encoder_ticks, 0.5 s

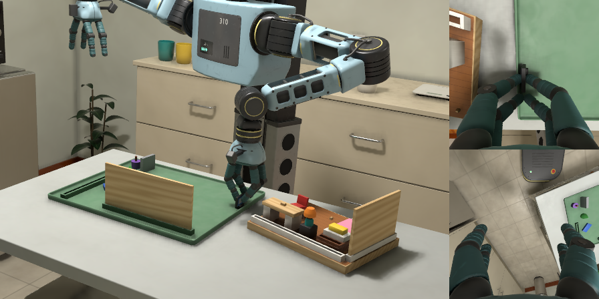R joints 119 51 -99 107 -69 98 146, 432 -196 294, 0 0 -100, 0 100 0, 112, tips 19 -66 131, 19 66 131, -19 66 131, -19 -66 131. L joints 98 97 -121 123 -104 72 -40, 330 401 37, 0 0 -100, 37 -93 0, 3, tips 19 9 132, 19 -10 132, -19 -8 131, -19 7 131. Torso joints 706. Base. Camera 1240 1401 577, -61 -73 -31, -78 63 6
3398,2629,926,3270,1266,3162,3714,112,19,-66,131,19,66,131,-19,66,131,-19,-66,131,3166,3154,675,3447,867,2867,1591,3,19,9,132,19,-10,132,-19,-8,131,-19,7,131,706,0,0,2048

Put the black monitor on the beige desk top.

3399,2630,926,3271,1266,3162,3714,112,19,-66,131,19,66,131,-19,66,131,-19,-66,131,3186,3180,715,3458,894,2922,1608,0,19,-7,124,19,14,119,-19,12,120,-19,-13,120,706,0,0,2048
